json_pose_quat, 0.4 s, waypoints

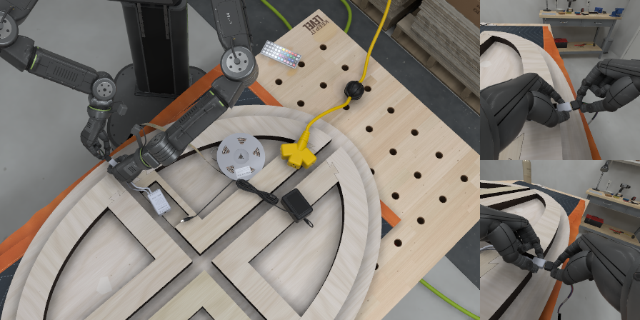R 549 -62 72, 35 34 -87, 74 -67 4, 0, tips 12 30 104, 14 48 105, 5 38 53, -9 36 47, -18 35 43. L 573 -32 69, -43 -49 -76, -82 56 10, 4, tips 11 -27 104, 13 -51 105, 6 -37 53, -8 -36 47, -18 -35 43. Camera 1195 257 1643, -39 4 -92, -5 100 6
{"right": {"position": [0.549, -0.062, 0.072], "rotation": [0.085, -0.883, -0.396, -0.236], "gripper": 0.000, "thumb": [0.012, 0.030, 0.104], "index": [0.014, 0.048, 0.105], "middle": [0.005, 0.038, 0.053], "ring": [-0.009, 0.036, 0.047], "little": [-0.018, 0.035, 0.043]}, "left": {"position": [0.573, -0.032, 0.069], "rotation": [0.328, 0.452, -0.821, 0.117], "gripper": 0.004, "thumb": [0.011, -0.027, 0.104], "index": [0.013, -0.051, 0.105], "middle": [0.006, -0.037, 0.053], "ring": [-0.008, -0.036, 0.047], "little": [-0.018, -0.035, 0.043]}}

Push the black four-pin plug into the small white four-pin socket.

{"right": {"position": [0.550, -0.061, 0.073], "thumb": [0.016, 0.048, 0.097], "index": [0.016, 0.031, 0.098], "middle": [0.005, 0.038, 0.052], "ring": [-0.009, 0.037, 0.047], "little": [-0.018, 0.034, 0.043]}, "left": {"rotation": [0.328, 0.456, -0.819, 0.117], "gripper": 0.000, "thumb": [0.014, -0.046, 0.097], "index": [0.016, -0.034, 0.098], "middle": [0.005, -0.038, 0.053], "ring": [-0.008, -0.036, 0.048]}}
